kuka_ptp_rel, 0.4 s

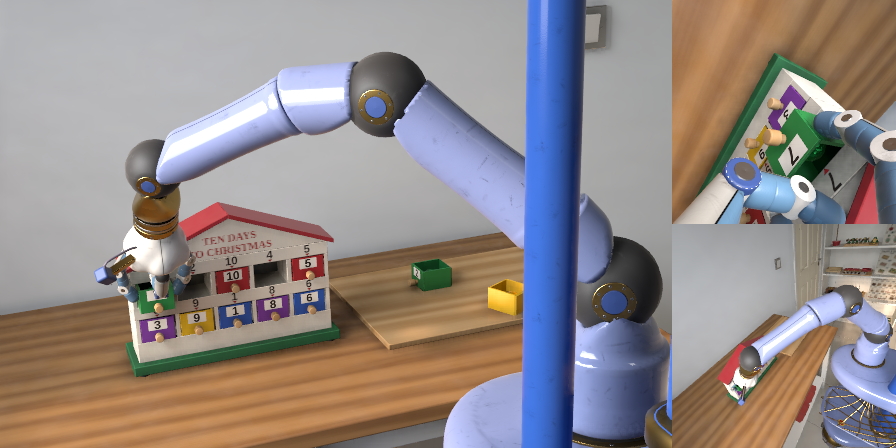R joints -60 43 -9 72 -22 51 65, 500 463 134, 47 0 -88, 88 2 47, 49, tips 0 29 102, 31 15 148, -31 14 148. Torso joints 475. Base. Camera -856 625 683, 90 -29 -32, -32 -95 -5

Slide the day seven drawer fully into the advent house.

PTP_REL {A1 0.09, A2 0.06, A3 -0.01, A4 -0.08, A5 0.05, A6 -0.03, A7 -0.11}
GRIP(34.0)
